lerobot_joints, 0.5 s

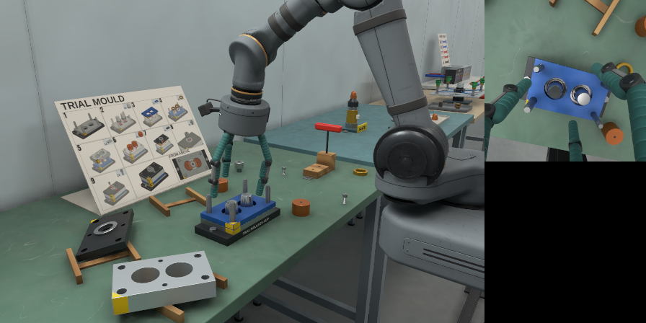R joints -67 58 13 114 -15 49 119, 478 190 95, 19 0 -98, 83 -53 16, 105. Torso joints 698. Base. Camera -61 819 411, 60 -74 -30, -78 -63 -1
{"j1.pos": -67.0, "j2.pos": 58.2, "j3.pos": 12.8, "j4.pos": 114.3, "j5.pos": -15.4, "j6.pos": 49.3, "j7.pos": 119.4, "grip.pos": 82, "t1.pos": 697.8, "forward.pos": 0.0, "left.pos": 0.0, "turn_left.pos": 0.0}

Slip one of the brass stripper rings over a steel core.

{"j1.pos": -60.3, "j2.pos": 63.6, "j3.pos": 7.4, "j4.pos": 117.4, "j5.pos": -9.9, "j6.pos": 41.9, "j7.pos": 111.1, "grip.pos": 63, "t1.pos": 697.8, "forward.pos": 0.0, "left.pos": 0.0, "turn_left.pos": 0.0}
